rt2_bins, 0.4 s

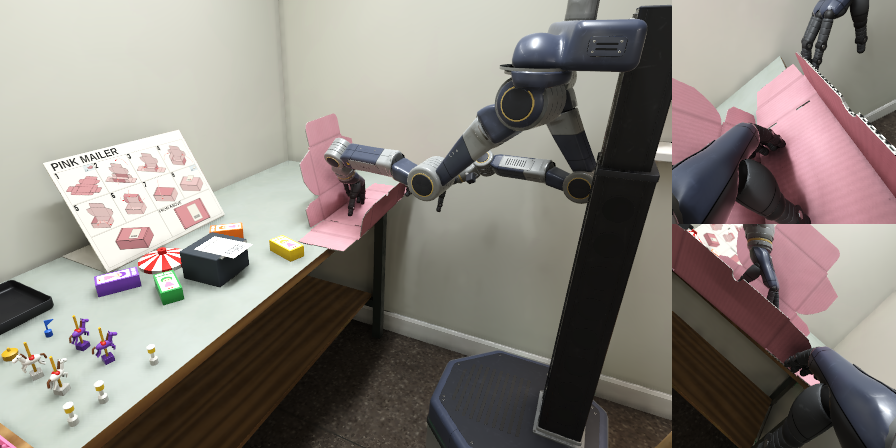R 415 -220 781, 40 9 -91, 89 19 41, 96, tips 15 -12 123, 21 106 124, 4 106 126, -12 107 121, -28 103 103. L 583 -38 795, 2 -2 -100, -14 99 -2, 92, tips 14 8 124, 21 -97 126, 5 -101 124, -12 -101 122, -27 -99 105. Base. Camera -26 1152 1324, 46 -79 -41, -87 -49 -2

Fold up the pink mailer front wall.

0 128 128 128 128 128 128 0 128 128 128 128 128 128 128 128 128 128 128 128 128 128 128 128 128 128 128 128 128 51 128 123 129 128 131 128 128 128 128 128 128 128 128 128 128 128 128 128
